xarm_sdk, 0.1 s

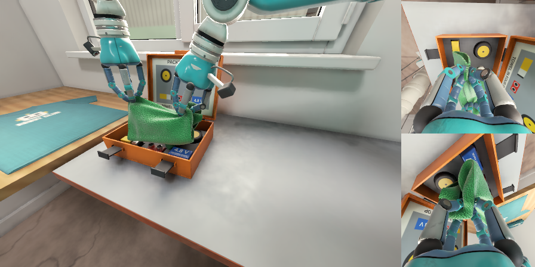R 476 44 131, 12 39 -91, 10 91 40, 6, tips 0 -13 123, 11 0 124, 0 7 124, -12 0 123. L 518 183 151, 0 0 -100, 91 41 0, 5, tips 0 7 124, 10 0 124, 0 -12 124, -7 0 123. Base. Head 0 33. Camera 167 0 262, 84 0 -55, 0 -100 0
right.set_servo_cartesian([476.3, 44.4, 130.8, 156.1, 3.9, 171.9])
right.set_gripper_position(43)
right.move_thumb(0.0, -13.0, 123.2)
right.move_index(10.8, 0.0, 124.0)
right.move_middle(0.0, 6.8, 124.5)
right.move_ring(-12.3, 0.0, 122.9)
left.set_servo_cartesian([517.5, 182.5, 151.1, 179.9, 0.0, 114.2])
left.set_gripper_position(35)
left.move_thumb(0.0, 6.7, 123.7)
left.move_index(10.1, 0.0, 124.1)
left.move_middle(0.0, -11.9, 123.9)
left.move_ring(-6.7, 0.0, 122.8)
base.move(0.0, 0.0, 0.0)
head.move(0.1, 33.0)

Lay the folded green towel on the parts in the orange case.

right.set_servo_cartesian([477.4, 43.6, 128.4, 154.6, 4.1, 170.3])
right.set_gripper_position(0)
right.move_thumb(0.0, 13.9, 103.4)
right.move_index(-28.5, 0.0, 89.2)
right.move_middle(0.0, -29.9, 87.8)
right.move_ring(25.4, 0.0, 91.5)
left.set_servo_cartesian([517.7, 182.8, 151.1, 179.8, 0.1, 114.2])
left.set_gripper_position(0)
left.move_thumb(0.0, -21.3, 101.4)
left.move_index(-29.2, 0.0, 88.9)
left.move_middle(0.0, 27.0, 89.7)
left.move_ring(27.7, 0.0, 89.3)
head.move(0.2, 33.0)
